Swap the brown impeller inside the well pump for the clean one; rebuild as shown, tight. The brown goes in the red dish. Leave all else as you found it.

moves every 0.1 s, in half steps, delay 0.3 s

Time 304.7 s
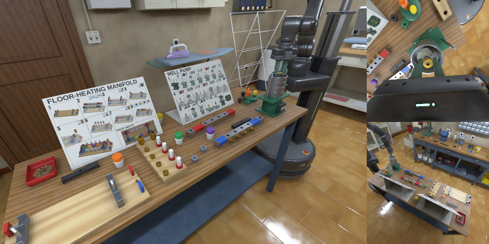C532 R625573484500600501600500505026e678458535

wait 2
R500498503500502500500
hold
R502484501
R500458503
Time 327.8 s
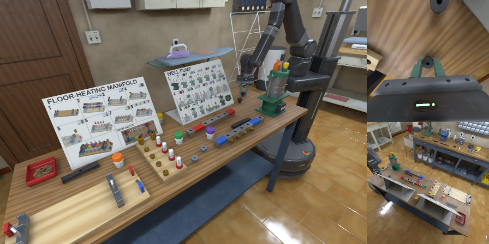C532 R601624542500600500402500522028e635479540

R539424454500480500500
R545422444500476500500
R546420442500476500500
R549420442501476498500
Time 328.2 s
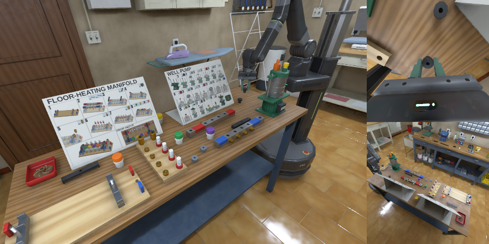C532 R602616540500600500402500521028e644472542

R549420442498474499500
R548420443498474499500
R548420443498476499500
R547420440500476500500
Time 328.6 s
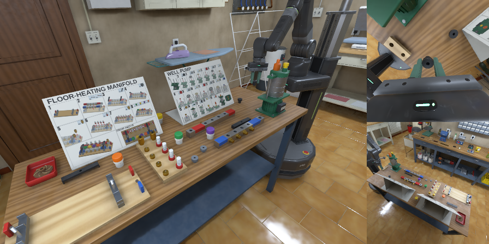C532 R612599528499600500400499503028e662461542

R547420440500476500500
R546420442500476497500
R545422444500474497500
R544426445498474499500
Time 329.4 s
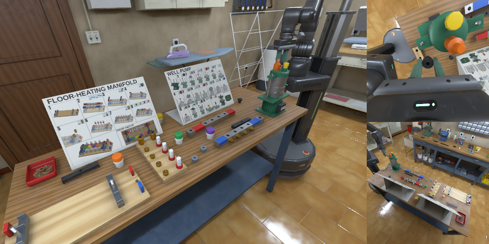C532 R634563501500600500407500464028e689451553

R504532495
R502524501
hold
hold
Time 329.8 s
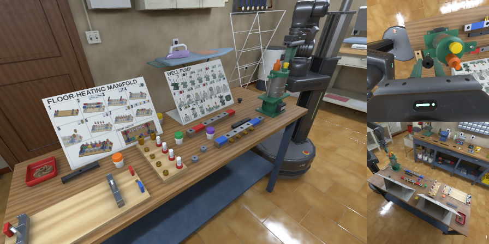C532 R639560494500600500413500450028e691451552

hold
hold
hold
R498498503
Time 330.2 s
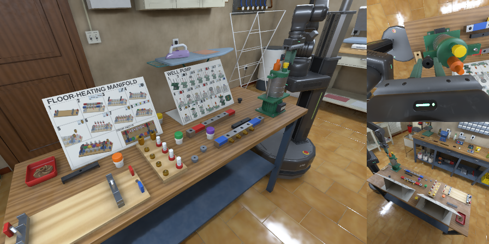C532 R639563494500600500413500450028e690451550

hold
R500500503
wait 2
R499502502
R499506502
R502510501
R502512501
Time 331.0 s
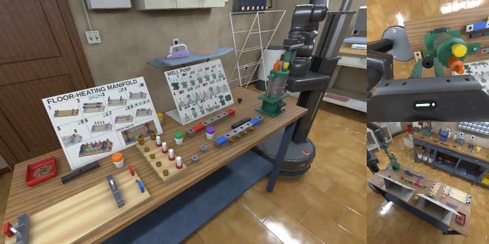C532 R639563494500600500413500450028e690451550

R500508503
R500504503500508500500
R500504503500544500500
R500504503500584500500
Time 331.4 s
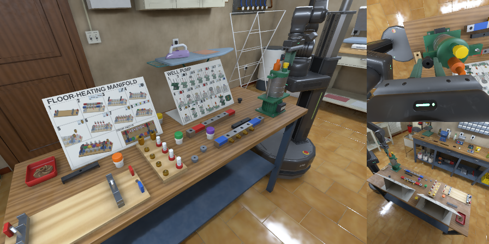C532 R639565494500600500413500450028e690452549

R500504503500602500500
R500504503500606500500
R500504503500606500500
R498504503500606500500
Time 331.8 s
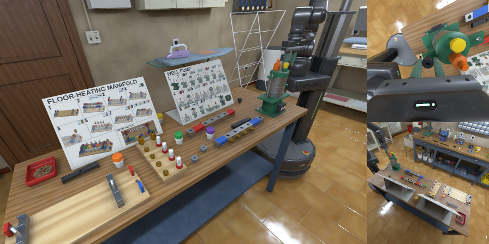C532 R639565494500600500402500480028e690452549

R498504503500606500500
R498504503500608500500
R498504503500608500500
R498504503500606500500
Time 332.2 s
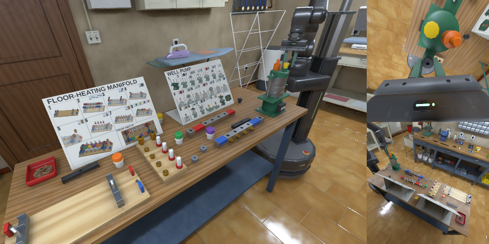C532 R639565494500600500411500547028e690452549

R498504503500606500500
R499504504500606500500
R499502504500606500500
R499502504500606500500
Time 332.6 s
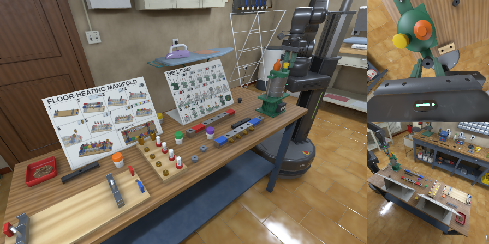C532 R639565494500600500481500598028e690452549

R499500504500608500500
R499498504500608500500
R499498504500606500500
R499496504500606500500
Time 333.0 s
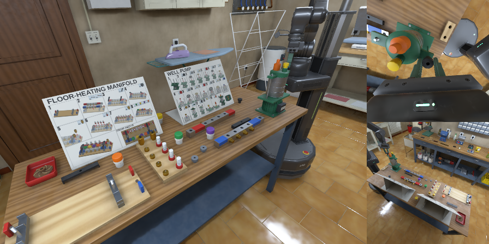C532 R639565494500600500556500583028e690452549

R499496504500606500500
R499494504500600500500
R499494504500564500500
hold
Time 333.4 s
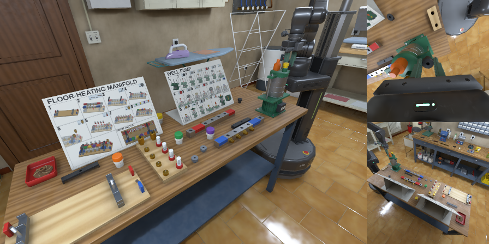C532 R639565493500600500596500527028e690452549

hold
hold
R499494504500502500515
hold
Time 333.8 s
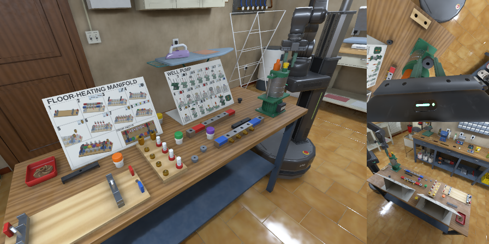C532 R639565493500600500596500471028e690452549

hold
hold
hold
hold
R500500503500474500500
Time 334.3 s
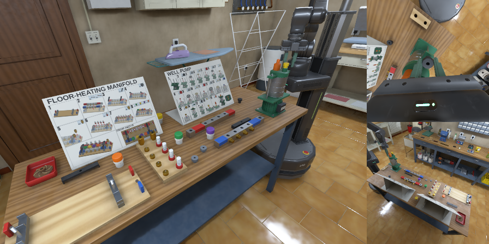C532 R639565493500600500595500470028e690452549

R500500503500430500500
R500500503500400500500
R502500501500390500500
R502498501500390500500
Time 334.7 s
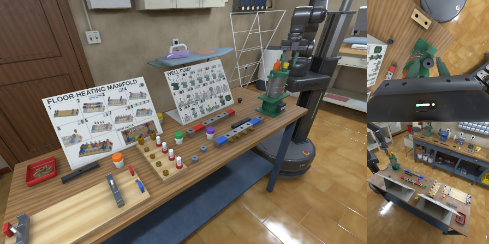C532 R639564494500600500597500477043e690452549

R500498503500390500500
R500500503500390500500
R499500502500390500500
R500500500500388500500
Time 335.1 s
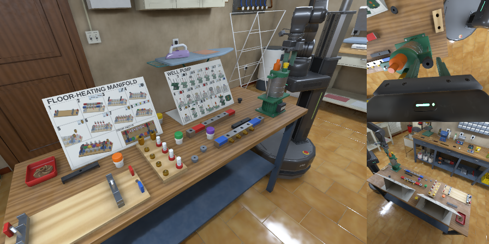C532 R639565494500600500590500544043e690452549

R502500501500388500500
R500500503500390500500
R500498503500390500500
R500498503500390500500
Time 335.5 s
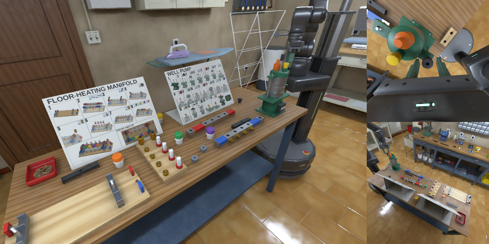C532 R639565494500600500518500598043e690452549

R500500503500390500500
R499500502500390500500
R500500500500388500500
R502500501500388500500
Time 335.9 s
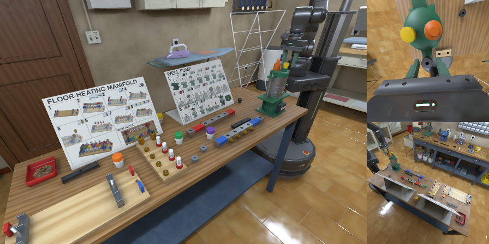C532 R639565494500600500448500585043e690451549

R500500503500390500500
R500500503500390500500
R500500503500390500500
R502498501500390500500
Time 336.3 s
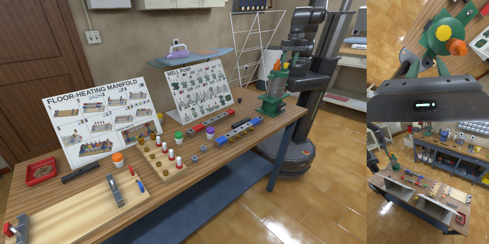C532 R639565494500600500400500508043e690452549

R500498500500390500500
R499500502500388500500
R500500503499388502500
R500500503499390502500
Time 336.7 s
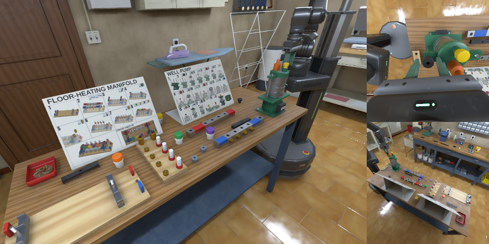C532 R639565494500600500427500432043e690452549

R500498503500390500500
R502500501500390500500
R502500501500390500500
R500500503500414500500
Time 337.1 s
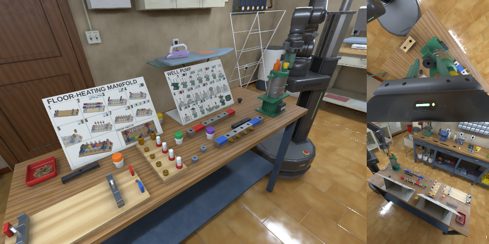C532 R639565494500600500502500400043e690452549

R499498502500458500500
hold
hold
R500500503500500500460
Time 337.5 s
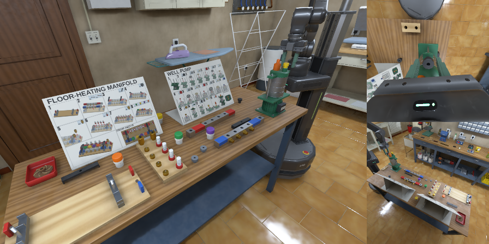C532 R639565494500600500570500429043e690452549

R500500503500500500460
R502500501500500500460
hold
R500498503500500500461
hold
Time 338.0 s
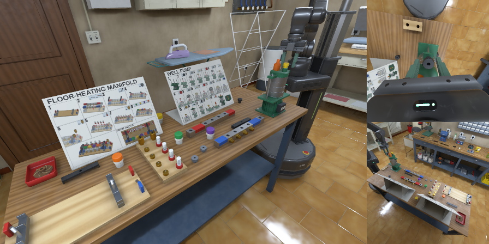C532 R639565494500600501574500432043e689452549

R499498504500526500500
R499498504500570500500
R499498504500600500500
R499498504500610500500
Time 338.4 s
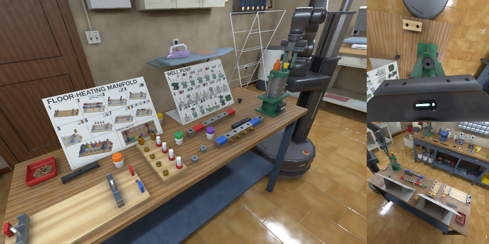C532 R639565494500600500574500433028e690452549

R499498504500612500500
R499498504500614500500
R499498504500614500500
R499498504500612500500
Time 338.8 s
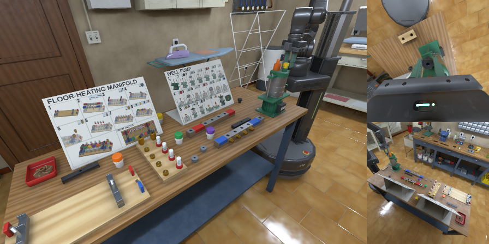C532 R639565494500600500528500404028e690452549

R499498504500612500500
R499498504502612501500
R499498504502612501500
R499498504500612500500
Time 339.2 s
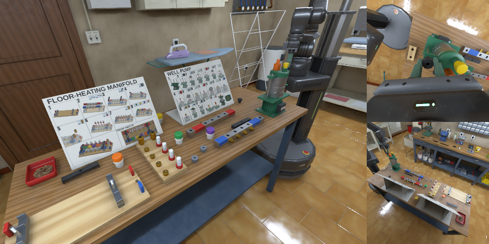C532 R639565494501600500448500415028e689452549

R499498504500612500500
R499498504502612501500
R499498504500612500500
R499498504500612500500
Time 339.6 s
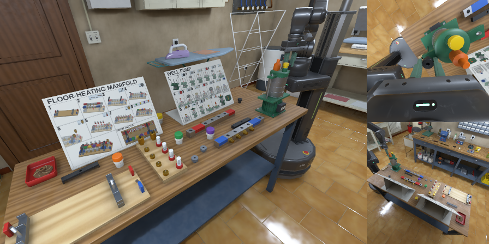C532 R639565493500600500400500492028e690452549

R499498504500612500500
R499498504500612500500
R499498504500612500500
R499498504500614500500
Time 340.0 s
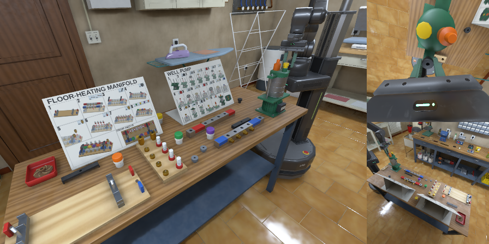C532 R639565493500600500427500568028e690452549

R499498504500614500500
R499498504500612500500
R499498504500612500500
R499498504500612500500
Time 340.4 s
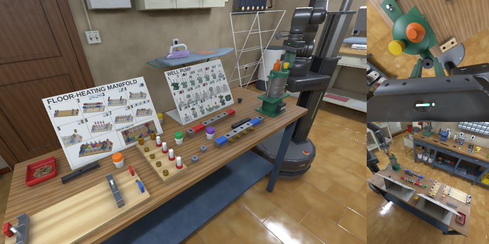C532 R639565494500600500501500600028e690452549

R499498504500612500500
R500498503500612500500
R500498503500612500500
R500498503500612500500
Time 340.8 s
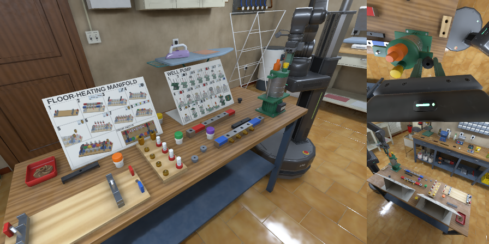C532 R639565494500600500568500573028e690452549

R499498504500586500500
R499498504500542500500
hold
hold
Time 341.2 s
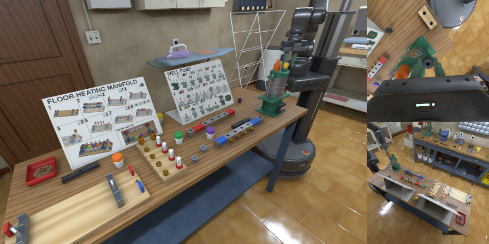C532 R639565494500600500599500488028e690452548

R499498504500500500515
hold
hold
hold
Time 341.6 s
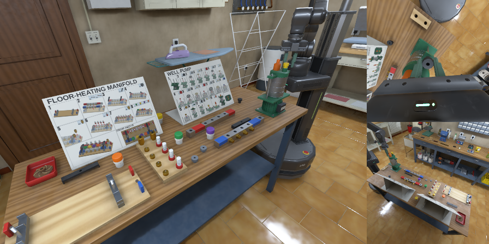C532 R639566494500600500595500470028e690452549

R500500500500490500500
R500500500500452500500
R500498503500412500500
R500498503498394499500
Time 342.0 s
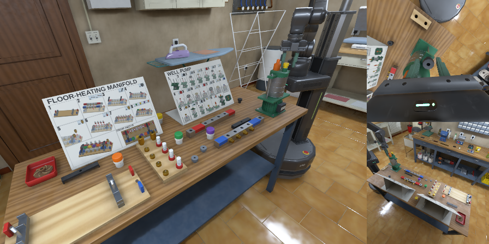C532 R639565494500600500595500470043e690452549

R502500501498390499500
R502500501500388500500
R500498503500388500500
R500498503500390500500
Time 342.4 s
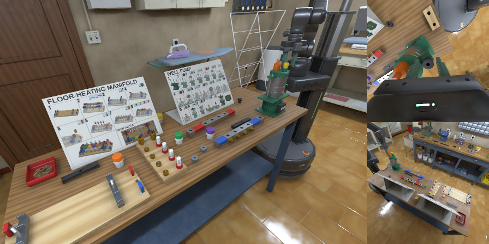C532 R639565494500600500599500514043e689452549

R499500502500390500500
R500500500500390500500
R502498501500390500500
R500498503500390500500
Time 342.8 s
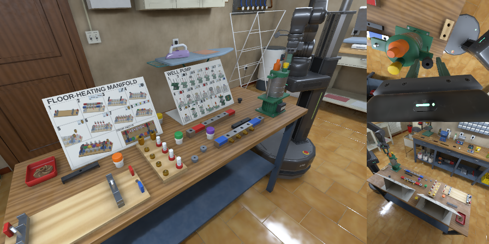C532 R639565494500600500547500588043e690452549

R500500503500390500500
R499500502500388500500
R500498503500388500500
R500498503500390500500
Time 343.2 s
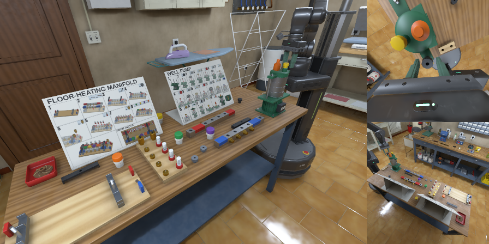C532 R639565494500600500467500594043e690452549

R502500501500390500500
R502500501500390500500
R500498503500390500500
R500498503500390500500
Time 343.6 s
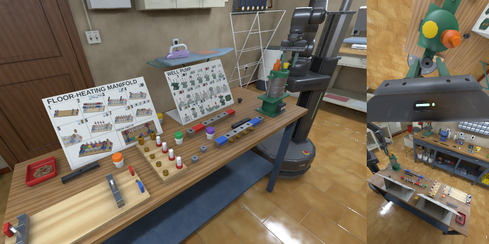C532 R639565494500600500408500538043e690452549

R499500502500388500500
R500500500500388500500
R502498501500390500500
R500498503500390500500
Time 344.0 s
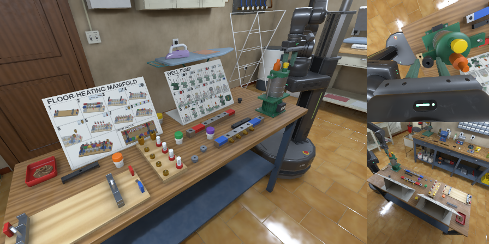C532 R639565494500600500409500458043e689452549

R500500503500390500500
R500500503498390499500
R500500503498390499500
R499498502499390502500
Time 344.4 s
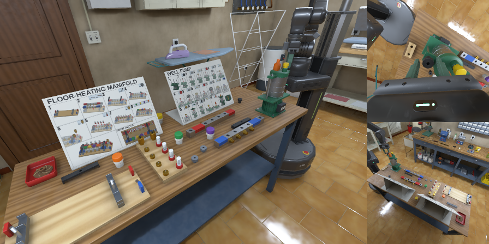C532 R639565494500600501471501404043e689452548

R500498500499396502500
R502498501500434500500
hold
hold
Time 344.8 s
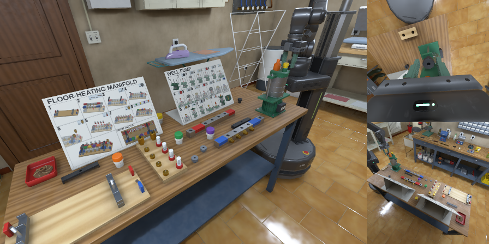C532 R639565494500600500551500414043e689452549

R500500503500500500460
R500500503500500500460
R500500503500500500460
R499498502500500500463
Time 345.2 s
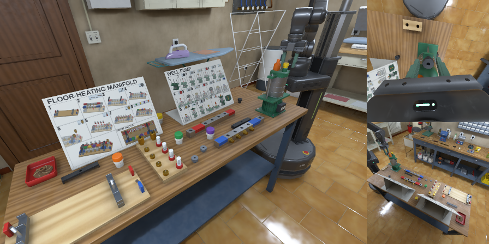C532 R639565494500600500574500432043e690452549

R498498503
hold
R498498503500508500500
R498498503500548500500
R498498503500588500500
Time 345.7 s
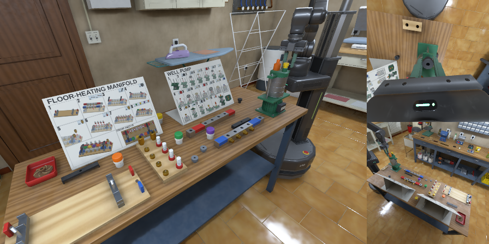C532 R639565494500600500574500432028e689452548

R498498503500608500500
R498500503500612500500
R498498503500612500500
R498498503500612500500
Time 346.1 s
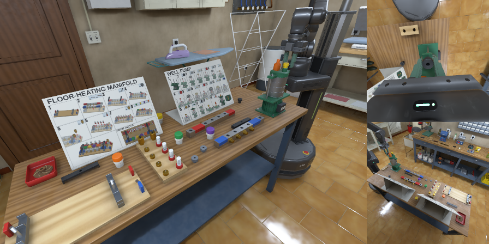C532 R639565494500600500547500412028e689452548

R498498503500612500500
R498498506500612500500
R498498506500612500500
R498498506502612501500
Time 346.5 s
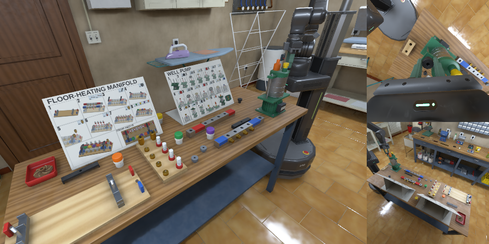C532 R639566493501600500467500406028e689452548

R498498506502614501500
R498498506500614500500
R498498506500612500500
R498500506500612500500
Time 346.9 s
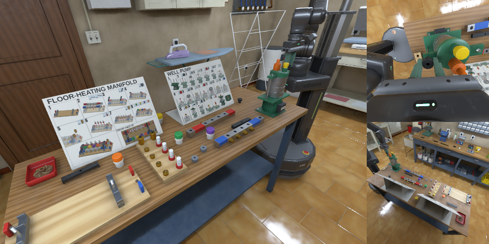C532 R639566493500600500408500461028e689452549

R501500506500612500500
R501500506501612498500
R501498506501612498500
R501498506501612498500
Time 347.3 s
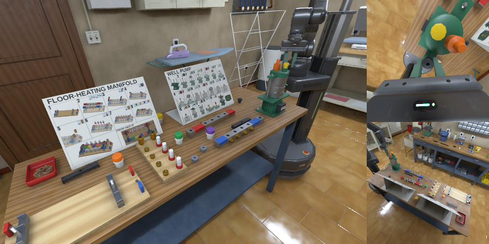C532 R639566493500600499409500542028e689452549

R501498506500612500500
R501498506500614500500
R501498506500614500500
R501498506500612500500
